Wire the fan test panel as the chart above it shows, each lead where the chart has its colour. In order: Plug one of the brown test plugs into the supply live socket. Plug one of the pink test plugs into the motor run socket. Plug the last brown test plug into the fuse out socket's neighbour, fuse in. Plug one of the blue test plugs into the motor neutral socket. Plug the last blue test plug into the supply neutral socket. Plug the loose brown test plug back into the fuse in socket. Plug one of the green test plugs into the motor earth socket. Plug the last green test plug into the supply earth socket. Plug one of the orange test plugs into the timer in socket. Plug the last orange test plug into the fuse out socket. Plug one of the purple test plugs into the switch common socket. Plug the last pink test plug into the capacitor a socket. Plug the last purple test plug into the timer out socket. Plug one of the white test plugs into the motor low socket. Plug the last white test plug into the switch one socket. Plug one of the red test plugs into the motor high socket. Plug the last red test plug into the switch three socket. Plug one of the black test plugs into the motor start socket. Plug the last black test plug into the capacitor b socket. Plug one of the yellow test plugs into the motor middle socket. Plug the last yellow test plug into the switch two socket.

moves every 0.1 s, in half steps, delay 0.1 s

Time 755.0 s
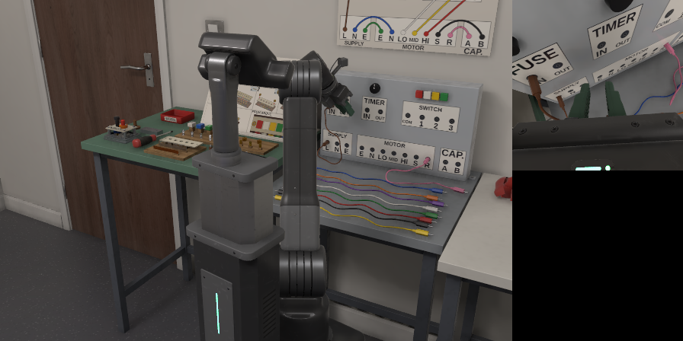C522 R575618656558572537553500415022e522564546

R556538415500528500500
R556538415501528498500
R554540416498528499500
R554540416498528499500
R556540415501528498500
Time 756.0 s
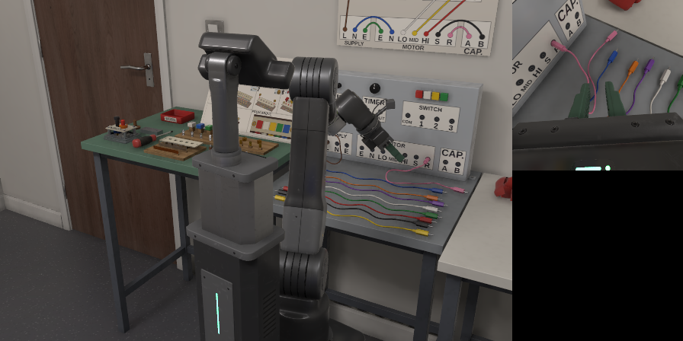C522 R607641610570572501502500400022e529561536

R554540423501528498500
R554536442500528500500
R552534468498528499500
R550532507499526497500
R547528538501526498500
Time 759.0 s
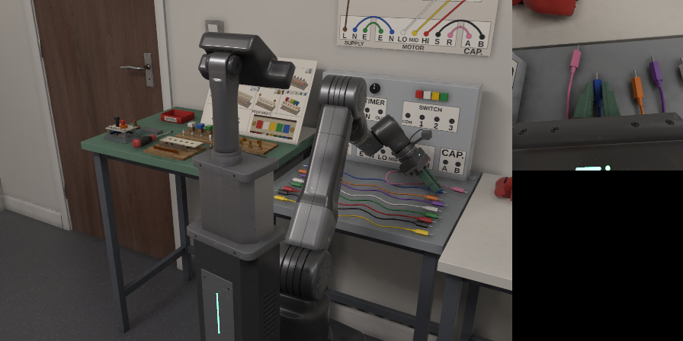C522 R632662607561571464448500414012e549577563

R496484499500492500500
R494464498500484500500
R491446501500476500500
R482436511500468500500
R474440521500464500500
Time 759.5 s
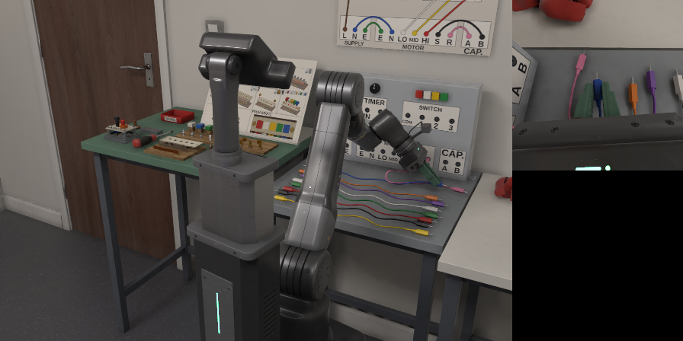C522 R630653607565571473462500407012e543571555

R466458533500464500500
R462478542500464500500
R456488547500462500500
R453494548502462501500
R453496548502464501500
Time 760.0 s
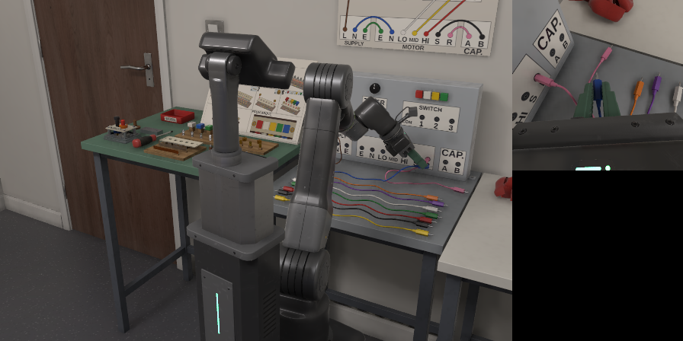C522 R620645618571570497497499400012e536566548

R455498549502464501500
R455498549500462500500
R455498549500462500500
R453498548502464501500
R453498548502464501500
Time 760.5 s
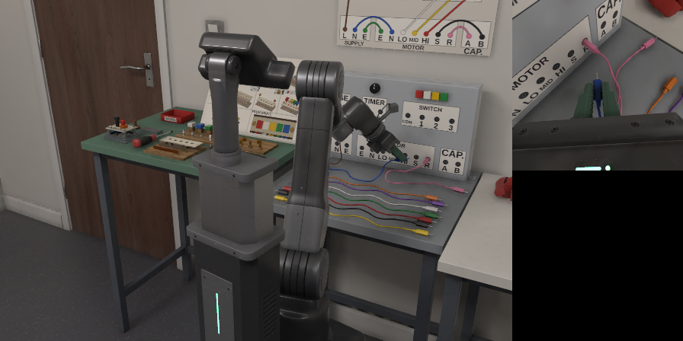C522 R607645632567570522532500405012e531564545

R453498550500462500500
R453500548500462500500
R453500548502464501500
R455500549502464501500
R462504547500462500500
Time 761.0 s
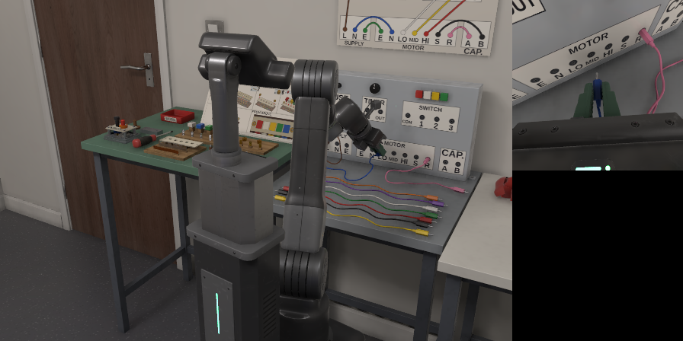C522 R594645646555570545563500422012e529564545

R471510545500464500500
R485516539500468500500
R499520531500472500500
R505516518502480501500
R506508508502488501500
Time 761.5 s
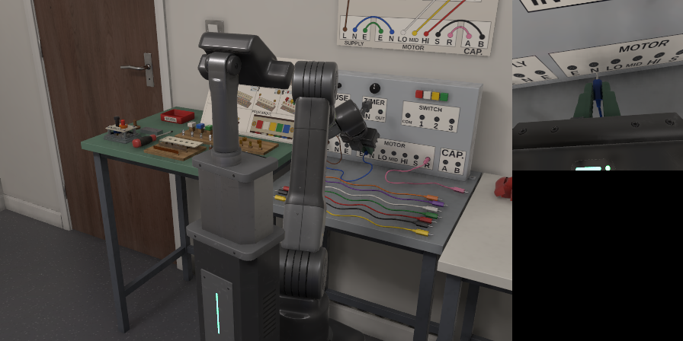C522 R589649658540570559583500445012e531566550

R504502501
hold
hold
R500496500
R503496503497498501500
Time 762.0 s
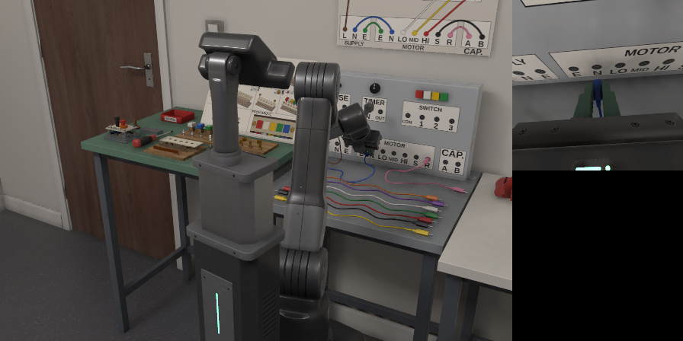C522 R590650659537570561585500448012e532566550

R505498506
R506500508500500500500
R507498511
R507498511
R510500514
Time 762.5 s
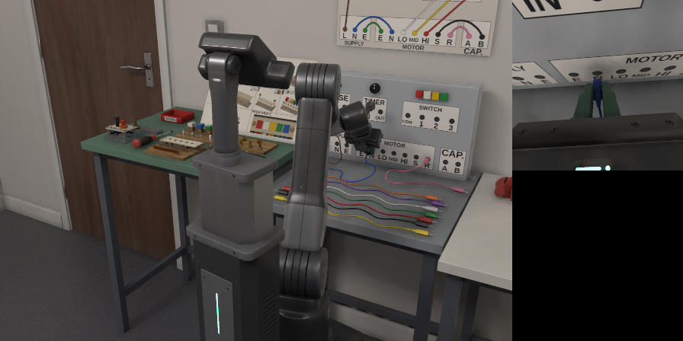C522 R592650661537571561585500448012e533567553

R512500516
R510500516
R511500518
hold
hold
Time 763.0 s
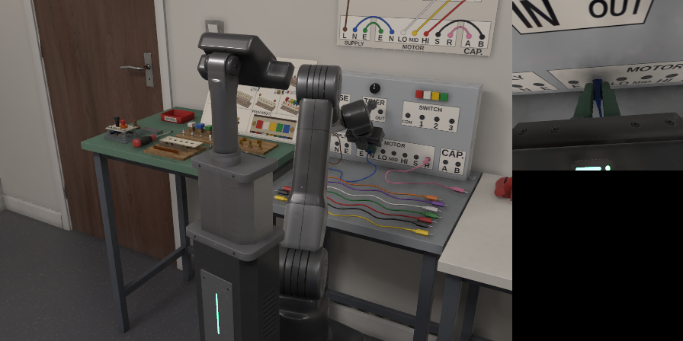C522 R593650663536572560585500448012e533569555

R503500505
R499500502503500499510
R500500500503500499509
hold
hold
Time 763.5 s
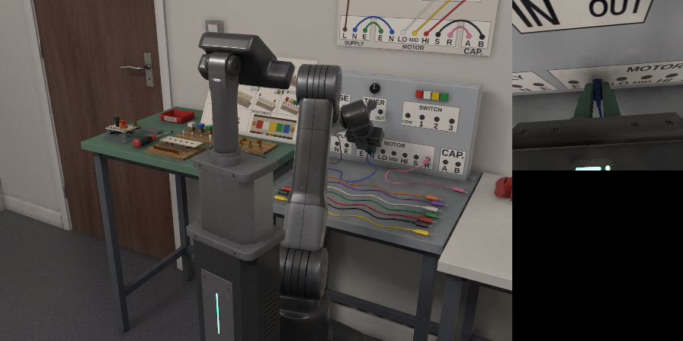C522 R593650663537571560585500448014e533568555

hold
hold
R499496497
R497492495500496500500
R494484492500492500500
R490472486500484500500
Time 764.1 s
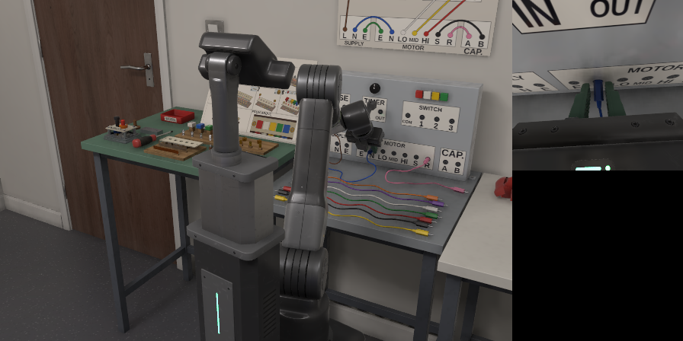C522 R593649663536571561587500450021e533568553

R483460482500476500500
R471458478500470500500
R459464477500466500500
R450470480500464500500
R443476482500462500500
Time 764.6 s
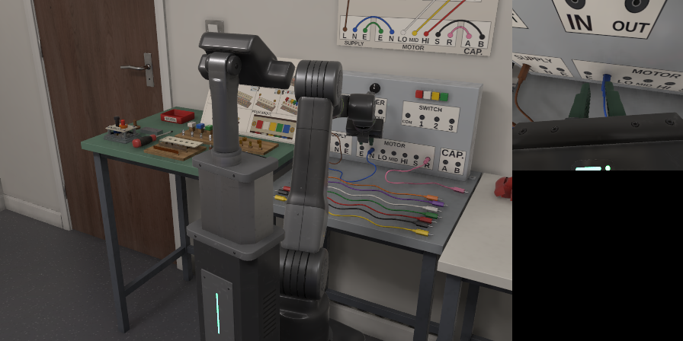C522 R585640658519570569597500474021e531563543

R440480483500462500500
R441482481499464502500
R441482481499464502500
R441484481500462500500
R441482481500462500500
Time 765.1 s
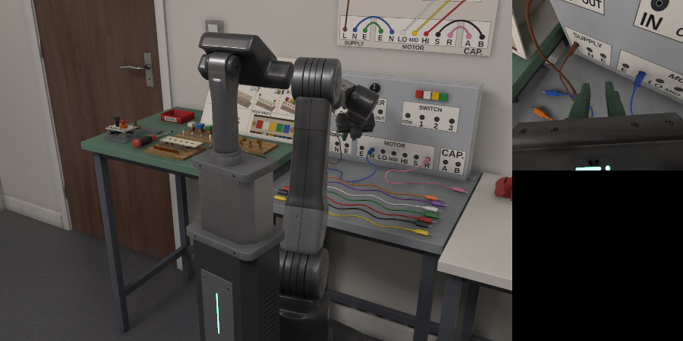C522 R569635654494570571600500509021e529560535

R441482481498464499500
R441484481498464499500
R441488481499462502500
R441496479499462502500
R443506480500464500500
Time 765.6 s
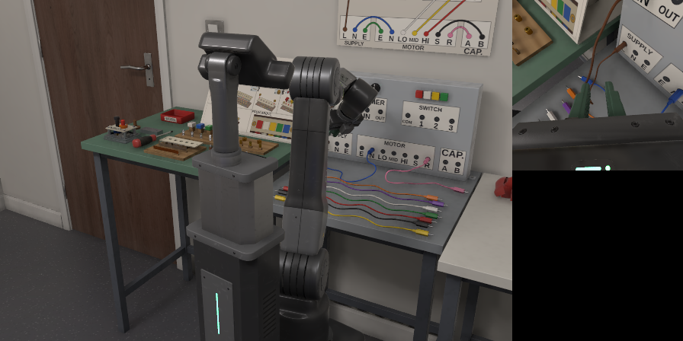C522 R552631649469570564590500543021e528560533

R445518483500464500500
R448530484499464502500
R456544488499464502500
R464556493500462500500
R481564509500462500500
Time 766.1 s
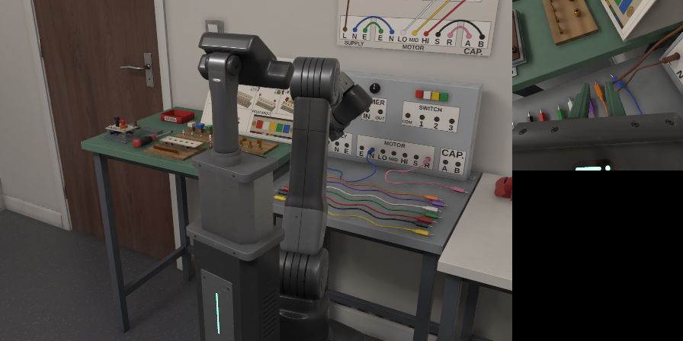C522 R538639645449570550570500571021e530562540

R500564527500464500500
R521552546500466500500
R535536557500466500500
R536524553500470500500
R529514543500476500500
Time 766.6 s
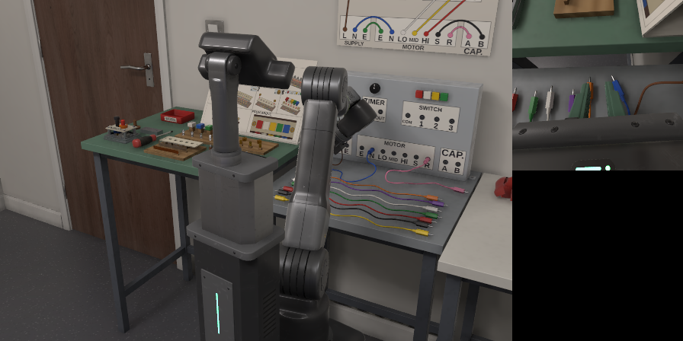C522 R542653656436570530542500591021e540575564

R517506524500484500500
R507502511500490500500
R501500503
hold
hold
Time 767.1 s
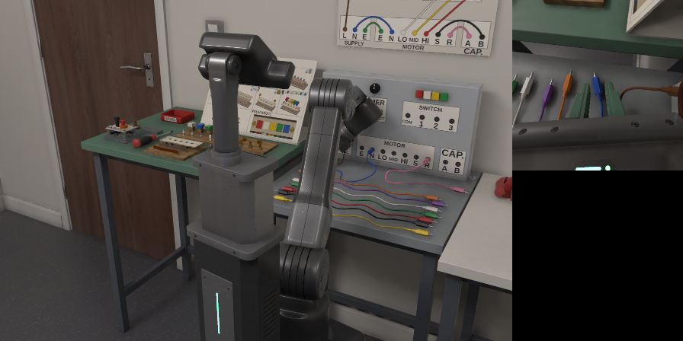C522 R545655661433571522531500595021e543580571

hold
R494506498500496500500
R489514501502490501500
R485524502502486501500
R483528501500486500500
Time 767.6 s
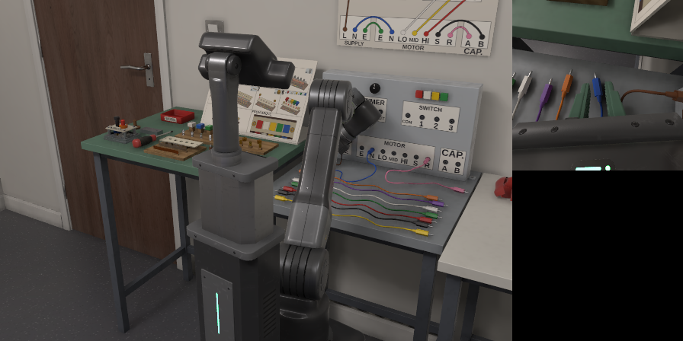C522 R543658661431570518525500597021e543582573

R485522500501492498500
R494512500
R499504497
hold
hold
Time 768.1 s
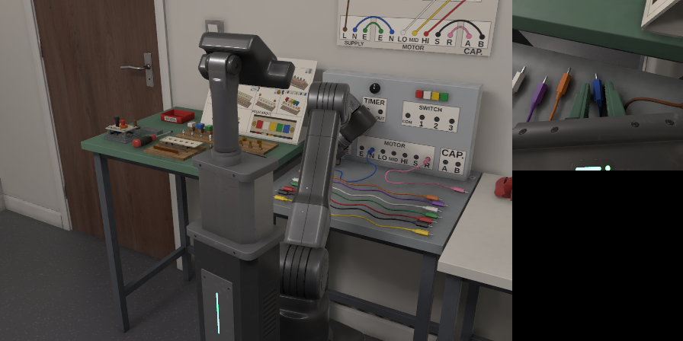C522 R541662662431571516522500598021e542584575

R501498498500500500479
hold
hold
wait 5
R499492497500502500500
R501482498500508500500
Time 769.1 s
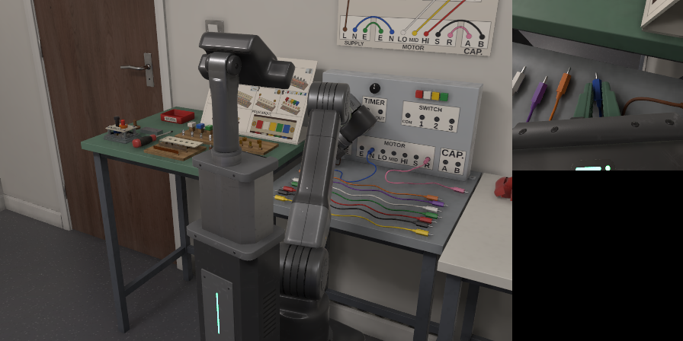C522 R541662662431571516522500598012e542583575

R503462497502516501500
R506444494500524500500
R511422491500530500500
R517408493500532500500
R523400493500534500500
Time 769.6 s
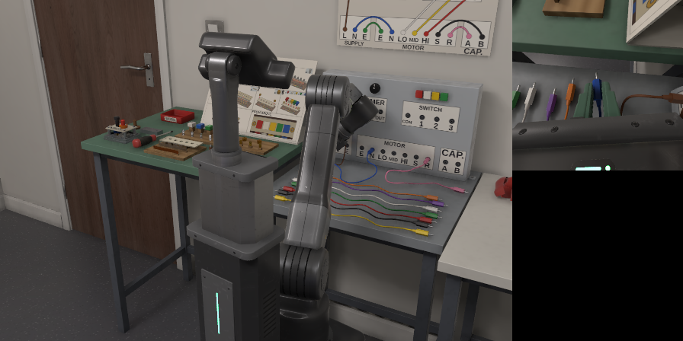C522 R543647661436571530542500591012e539574563

R525398493500534500500
R523400493502532501500
R523406495502534501500
R518426497500534500500
R513448500500534500500
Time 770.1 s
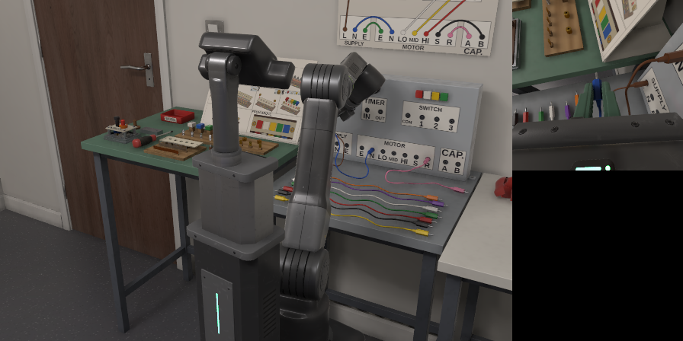C522 R550621660449570549569500572012e534566548

R510472503500536500500
R508486502500536500500
R505492504500536500500
R505492506500538500500
R505492506501538498500
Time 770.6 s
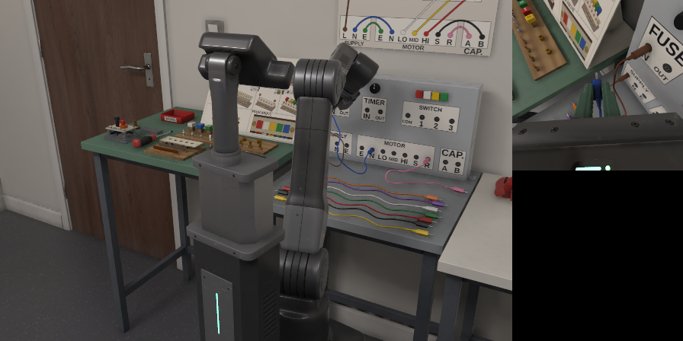C522 R552615661468570563589500545012e529562540

R505494504501536498500
R505494504500536500500
R505494504502536501500
R507494504502536501500
R506494506500536500500
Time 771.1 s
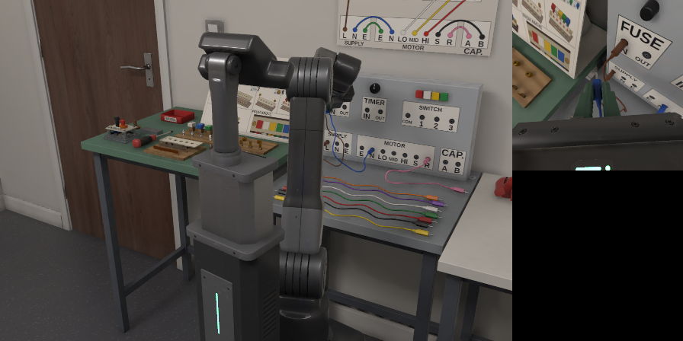C522 R554614663492570571599500511012e524560535

R505494506500536500500
R505492504501538498500
R508494502501538498500
R507496504500536500500
R510502509500536500500
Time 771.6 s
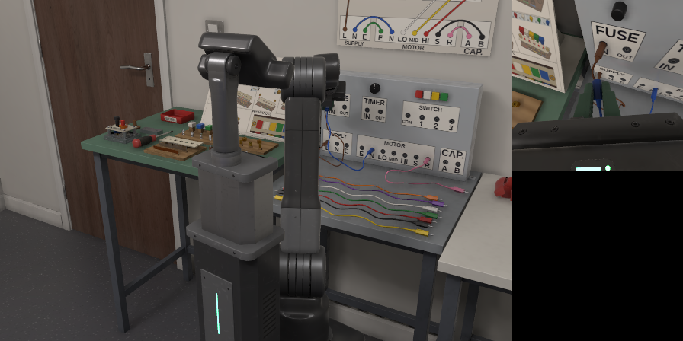C522 R556612665517570569597500476012e521560536

R512510514502536501500
R518532522502534501500
R523554528500528500500
R523578528500518500500
R518592522502510501500
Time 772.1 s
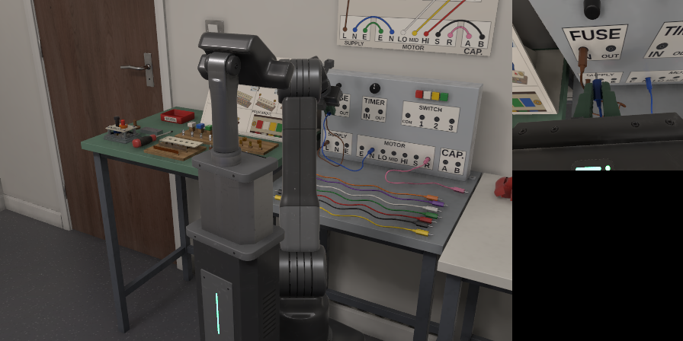C522 R560622671537570561586500448012e520564549

R512596514
R508594509
R505578506500500500500
R503562503
R504538501
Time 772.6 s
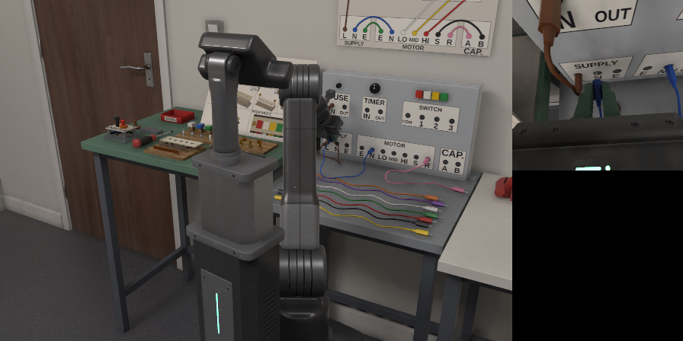C522 R563646675539570560584500446012e522569559

R503516499
hold
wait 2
R501498498
hold
R502498501
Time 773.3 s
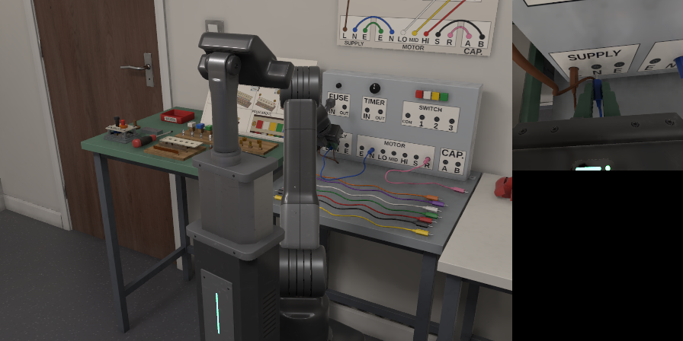C522 R563650675538570560584500446012e522570560

R503496503
R506496506
R508498507
R508498509
R507498511
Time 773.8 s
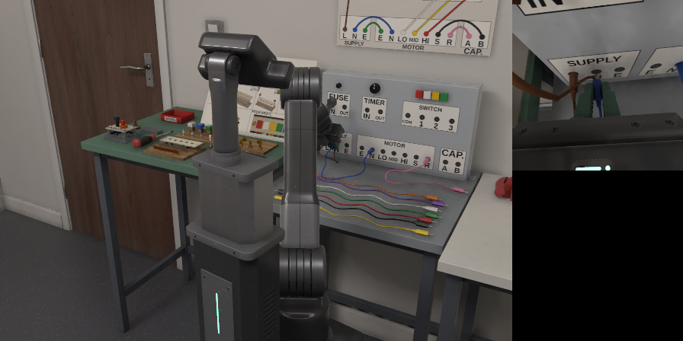C522 R564650678538570560584500446012e523571562

R510500514
R512500516500500500500
R512500516
R511500518
R510500516
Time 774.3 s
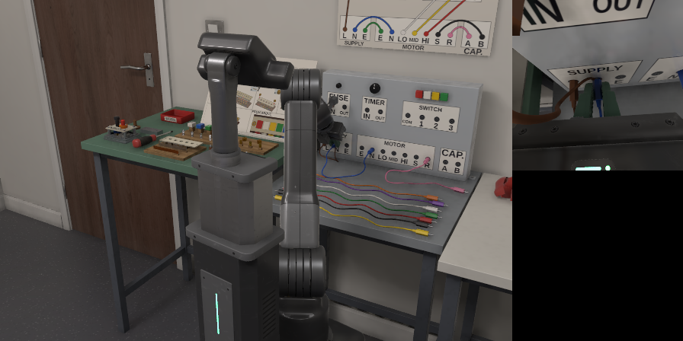C522 R566650680538572558584500445012e523572564

hold
hold
R506500508
R500500500
R490500484
